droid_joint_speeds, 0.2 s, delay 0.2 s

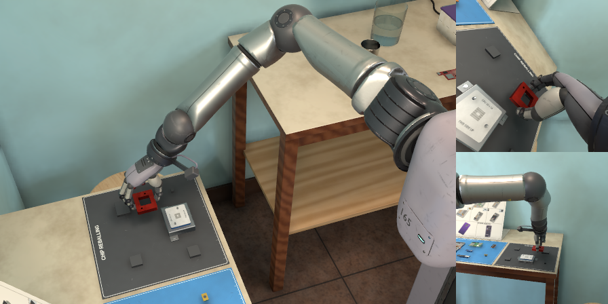R joints 120 76 23 91 -102 -17 26, 486 -409 47, -1 -1 -100, 100 0 -1, 40, tips 12 13 104, 20 65 105, 6 66 105, -8 35 49. Torso joints 791. Base. Camera 577 440 1009, -23 -68 -70, -95 32 -1

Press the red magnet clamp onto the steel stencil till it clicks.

[0.05, 0.38, 0.01, 0.29, -0.35, -0.23, 0.07, 0.68, 0.000, 0.000, 0.000, 0.000, 0.000, 0.000, 0.000, 0.000, 0.000, 0.000, 0.005, -0.004, 0.000, 0.000, 0.000, 0.00]
